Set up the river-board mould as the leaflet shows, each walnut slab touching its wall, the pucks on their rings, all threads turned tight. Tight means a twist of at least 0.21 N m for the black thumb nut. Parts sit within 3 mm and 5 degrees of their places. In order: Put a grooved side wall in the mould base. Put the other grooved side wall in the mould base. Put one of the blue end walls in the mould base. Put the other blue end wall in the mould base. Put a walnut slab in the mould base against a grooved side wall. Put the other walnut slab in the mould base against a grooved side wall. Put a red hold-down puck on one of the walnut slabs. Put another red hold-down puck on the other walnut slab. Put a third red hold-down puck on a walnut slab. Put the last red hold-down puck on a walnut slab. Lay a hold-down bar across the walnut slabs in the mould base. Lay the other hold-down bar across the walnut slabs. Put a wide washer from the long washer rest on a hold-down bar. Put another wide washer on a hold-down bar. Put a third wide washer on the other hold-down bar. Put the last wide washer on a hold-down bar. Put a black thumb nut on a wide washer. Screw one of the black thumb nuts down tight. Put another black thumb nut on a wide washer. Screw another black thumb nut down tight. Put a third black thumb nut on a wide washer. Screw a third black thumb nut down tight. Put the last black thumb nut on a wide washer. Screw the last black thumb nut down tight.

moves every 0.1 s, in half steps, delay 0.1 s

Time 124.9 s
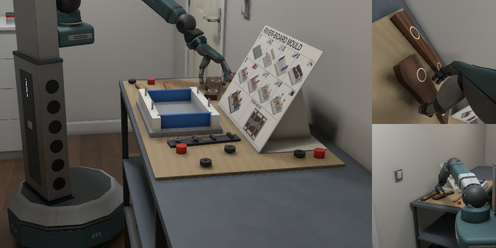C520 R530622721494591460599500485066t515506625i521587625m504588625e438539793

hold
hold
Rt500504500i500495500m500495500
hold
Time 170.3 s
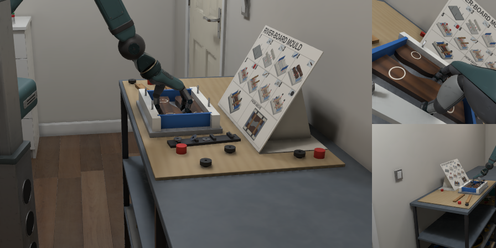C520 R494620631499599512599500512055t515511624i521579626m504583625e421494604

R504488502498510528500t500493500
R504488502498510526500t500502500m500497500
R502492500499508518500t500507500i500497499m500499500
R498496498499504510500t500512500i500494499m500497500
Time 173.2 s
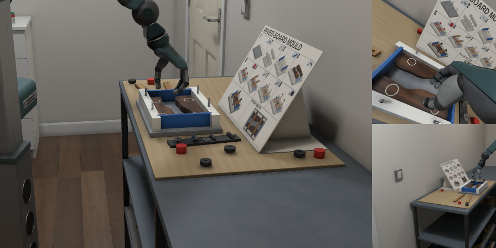C520 R491601630476596512597524503037t515521625i521573626m504573626e410488600

hold
hold
hold
Rt500496501i500504501m500496497
Rt500487501i498515501m501482486
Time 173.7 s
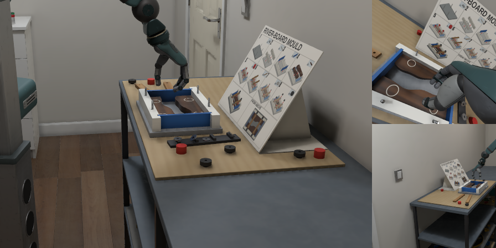C520 R491600630476596512597524503037t515521625i521573626m504573626e410487600

Rt500476500i496522500m501473469
Rt501474498i495527497m502476460
Rt500480498m501488467
Rt500489498
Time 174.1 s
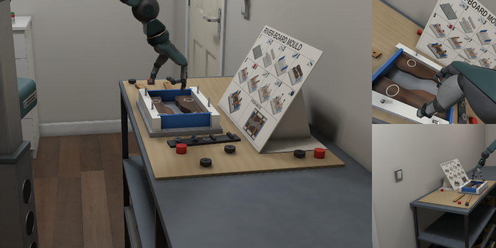C520 R491600630476596512597524503060t515496625i517600626m505544589e410487600

Rt500494499i499503499m501499493
Rm500500495
Rm500501496
R502500502500498500500t500505501i500495501
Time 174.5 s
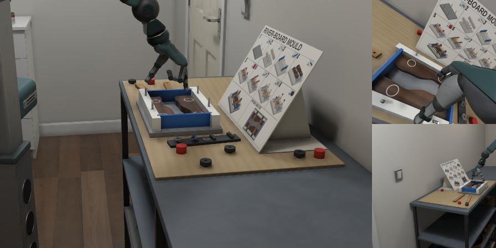C520 R491600630476596512597524503071t515488623i516606624m506543576e410487600

R515502515498490496500t500511501i500489501
R530504532497480492500t500515501i500487501
R543506549493472490500t500513500i500486500
R548508557493468488500t499512500i499486500
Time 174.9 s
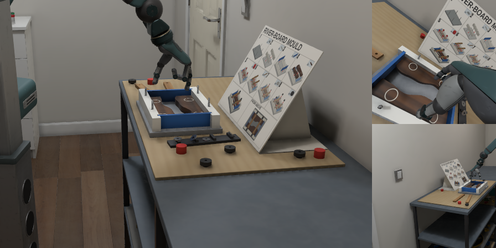C520 R495600634478597507597521512053t516500624i516593625m506544574e412489602

R550508563493466486500t499513500i499487500
R550508565491466483500t500509500
R548508569491466483500i500496500m500500499
R548508571491466483500t500502500i500496500m501500500
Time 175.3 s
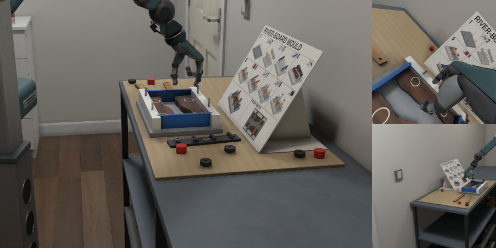C520 R506602647487599497593513534033t515513624i515579625m506544574e419494607

R545506573491466483500t500503500i501495500m501500500
R543508573491466483500t500503500i500496500m500500501
R541508575491468481500t500504500
R541508575491468481500t500502500i500498500m499500500
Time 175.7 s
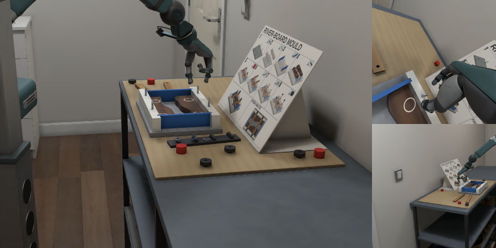C520 R516604661500599489583506556028t515516624i515574625m507544574e426501614

R547510573491468481500t500507499i501492499m500500498
R556514570489468479500t500502500i500498500m500500499
R562518564489470479500i500502500m500500501
R566518562489470479500m500500501
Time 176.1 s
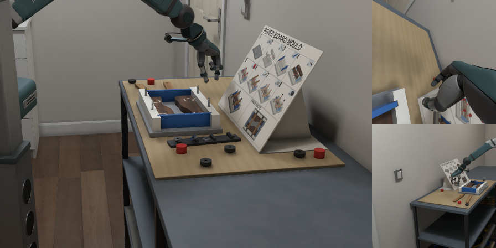C520 R528606676517597483568501573021t515521624i515570625m506544573e433511622

R568518560487472477500t500499500
R570518559487472477500
R579520549486472475500
R584520533486476475500
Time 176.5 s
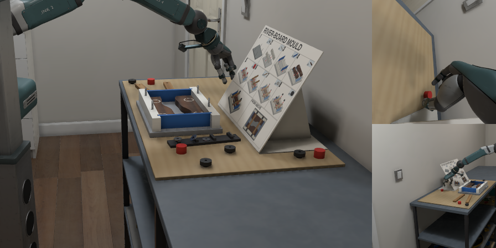C520 R543609688535591479552499585024t515519624i515574625m506544574e440527629

R568516502489484479500
R544512477491490483500
R521504477
R507502488498498496500
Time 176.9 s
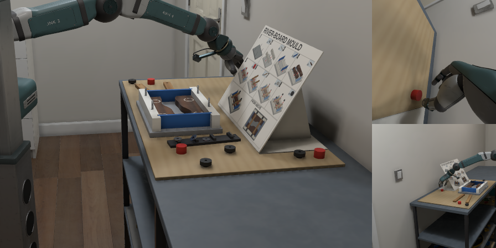C520 R555612687549584477542501591025t515519624i515574625m506544574e446543631

R502500498
hold
hold
hold
R510520495502502500500
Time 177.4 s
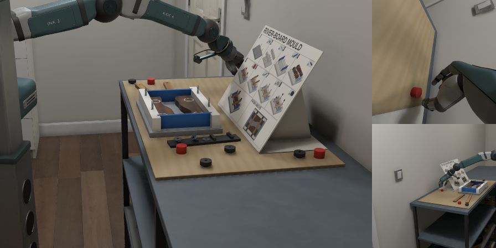C520 R556612687550584477542500591025t515519624i515574625m506544574e446543630

R519536491502504500500
R517544491
R510536497
R502530498
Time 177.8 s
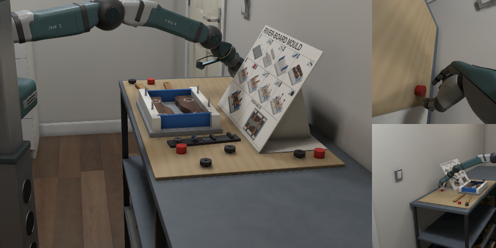C520 R559618685549584476544500590025t515519624i515574625m506544574e448549630

R502526500
R500516500
R500506500
hold
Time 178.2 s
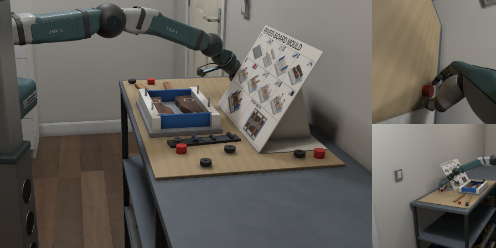C520 R559623685549584476544500590025t515519624i515574625m506544574e449554630

Rt500505500i500496500
hold
Rt500505500i500496500
Rt500504500i500496500
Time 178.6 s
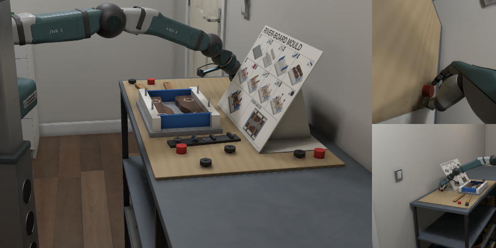C520 R559624685549584476544500590020t515523624i515572625m506544574e449554630

Rt500504500i500496500
Ri500496500
Rt500504500i500496500
Rt500499500i499500500
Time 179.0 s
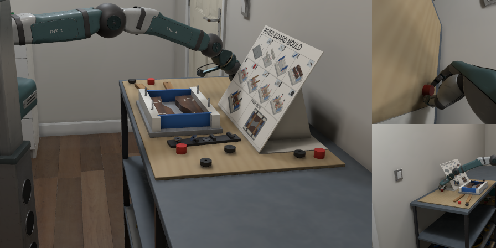C520 R559623685549584476544500590014t515527624i515568625m506543574e449554630

Rt500504499i500497499m500500499
Rt501507498i501493498m500500497
hold
Rt500507499m500500497
Rm500500497
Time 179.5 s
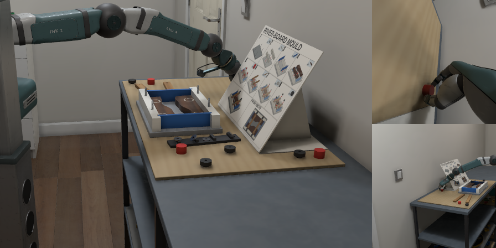C520 R559624685549584476544500590012t515528624i515567625m506544572e449554630

Rm500500497
Rm500500497
R500496500
R498482500i501493499m500500497
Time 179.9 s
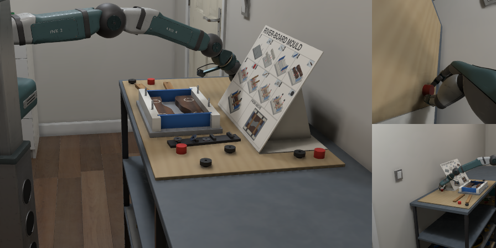C520 R559624685549584476544500590012t515528624i516567625m506544568e449554630

R492464503
R471454514500496500500m500500497
R446452523500494500500
R424450531500490500500
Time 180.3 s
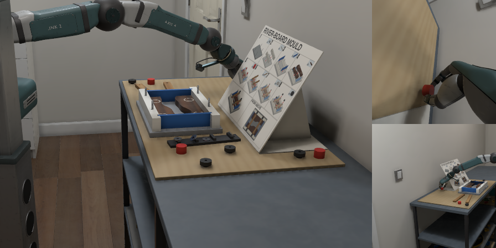C520 R557618686550584477543500590012t515528624i516566625m506544565e447546630

R410446534500490500500t501507498m500501498
R402444536500488502500
R402444532498488502500
R402446530498488502500
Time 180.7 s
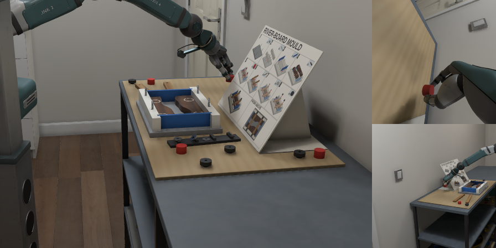C520 R539607693551584481536499593012t515528624i516566625m506545563e438525631

R404448528500488502500
R421454521500490500500
R441466514500492500500
R467482508
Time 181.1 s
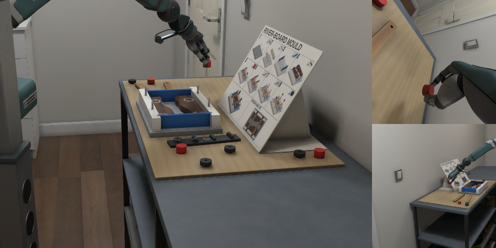C520 R521596699553583485528500596012t515528624i516566625m507545563e426510630

hold
hold
R500500502
hold
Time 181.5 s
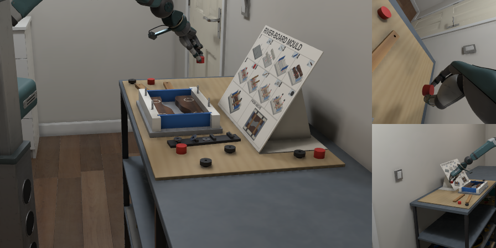C520 R517594700553583486526500597012t515528624i516566625m507545563e423507629

hold
B497500503
B488500512
B475499525
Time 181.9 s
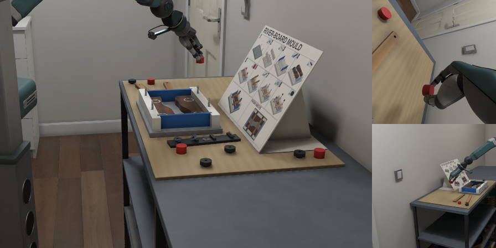C520 R516594700553584486526500597012t515528624i516566625m507545563e423507629

R498496496500500500500 B462499538
R498496498 B451498547
B443497556
R498500500 B437496563
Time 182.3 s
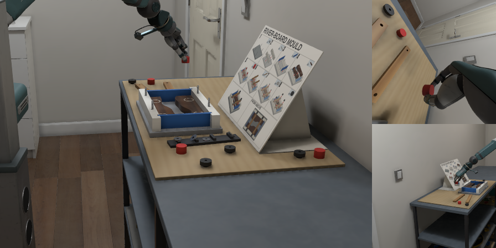C520 R501594699554584492514500599012t515528624i516566625m507545563e418507620

B434496564
B434496562
B438497559
B444497554
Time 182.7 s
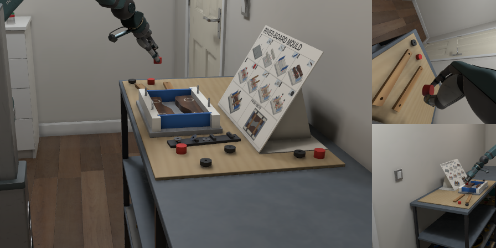C520 R477594693555584502496500600012t515528624i516566625m506545563e410507600

B453498546
B464498535
R501502503 B477499522
B489499508
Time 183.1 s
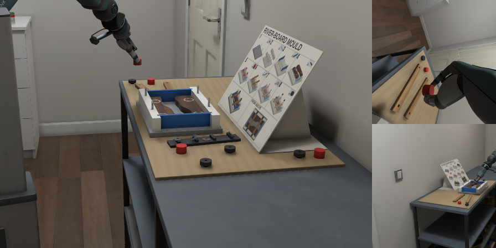C520 R462594686554584509483500599012t515528624i516566625m507545563e407507585

R503502504 B490500495
B479500484
B463500473
R505494491 B450501463
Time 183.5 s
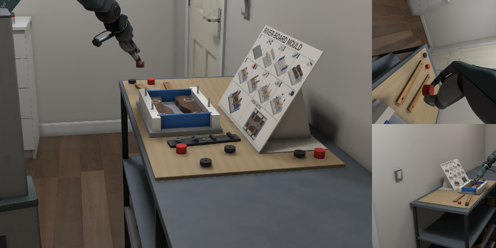C520 R468594680554584508485500599012t515528624i516566625m507545563e410507579

B442502456
B440502455
R498500499 B444502459
B453502465
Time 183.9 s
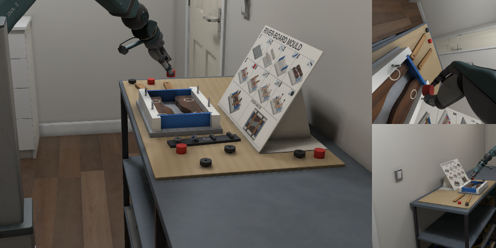C520 R496594646555584502497500600012t515528624i516566625m507545563e425507555

B466501474
B481500487
R496502505
hold
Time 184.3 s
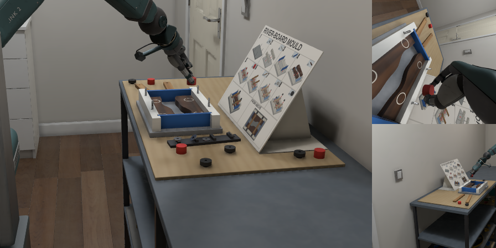C520 R508594627555584498503500600012t515528624i516566625m507545563e433507538

hold
hold
hold
hold
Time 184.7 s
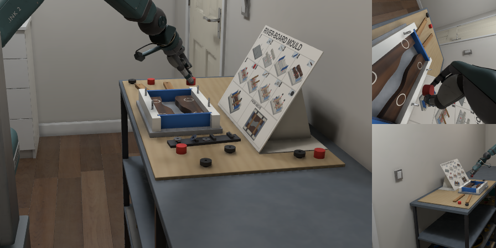C520 R508594627555584498503500600012t515528624i516566625m507545563e433507538

hold
hold
R501502498
R509516490500502500500
R520534481500504500500
